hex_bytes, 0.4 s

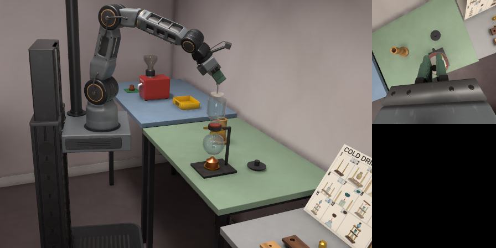R 155 395 1582, 63 77 11, 18 -1 -98, 12. Base. Camera 1578, 2 35 94, 100 -5 0

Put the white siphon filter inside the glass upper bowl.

79280B899800800800FF8800800800
